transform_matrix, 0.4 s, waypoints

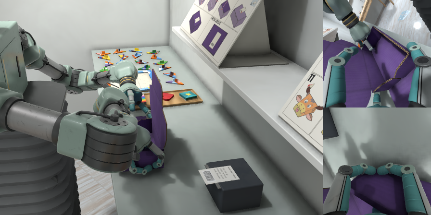R 478 -119 776, 47 -2 -88, -75 53 -41, 10, tips 0 -12 133, 10 3 131, -13 9 132. L 430 65 842, 2 -94 -35, -87 15 -47, 138, tips 0 81 146, 50 -29 150, -80 -47 140. Base. Camera 381 -949 1386, 13 89 -44, 99 -14 1
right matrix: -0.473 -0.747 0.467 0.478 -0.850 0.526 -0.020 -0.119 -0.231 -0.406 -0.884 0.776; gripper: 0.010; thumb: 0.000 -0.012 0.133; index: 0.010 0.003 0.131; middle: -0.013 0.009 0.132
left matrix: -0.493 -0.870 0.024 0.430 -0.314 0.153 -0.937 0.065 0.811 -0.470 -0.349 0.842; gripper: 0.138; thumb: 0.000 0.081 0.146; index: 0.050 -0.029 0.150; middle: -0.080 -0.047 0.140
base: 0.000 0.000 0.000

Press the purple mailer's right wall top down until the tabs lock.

right matrix: -0.447 -0.716 0.536 0.479 -0.854 0.520 -0.017 -0.116 -0.266 -0.466 -0.844 0.778; gripper: 0.007; thumb: 0.001 -0.011 0.132; index: 0.008 0.005 0.130; middle: -0.012 0.008 0.131
left matrix: -0.494 -0.869 0.018 0.430 -0.307 0.155 -0.939 0.064 0.814 -0.469 -0.343 0.843; gripper: 0.122; thumb: 0.001 0.068 0.150; index: 0.043 -0.025 0.152; middle: -0.063 -0.032 0.148
